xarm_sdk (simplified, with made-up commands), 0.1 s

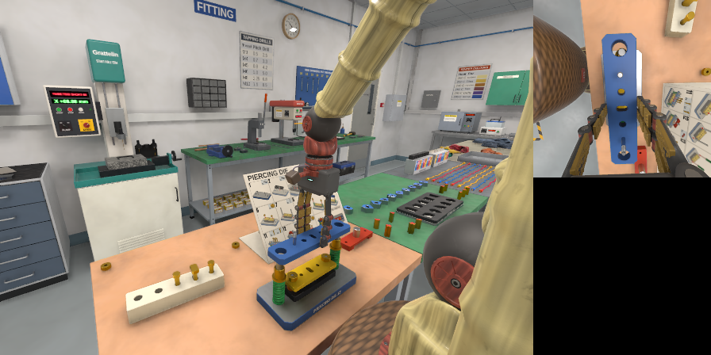R 373 -37 178, 0 0 -100, 99 15 0, 57. Base. Camera -43 337 496, 83 -47 -29, -49 -87 1
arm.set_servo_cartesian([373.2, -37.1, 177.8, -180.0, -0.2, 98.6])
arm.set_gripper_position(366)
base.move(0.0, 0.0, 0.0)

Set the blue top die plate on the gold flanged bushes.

arm.set_servo_cartesian([375.6, -37.8, 176.8, -179.9, 0.0, 98.7])
arm.set_gripper_position(304)
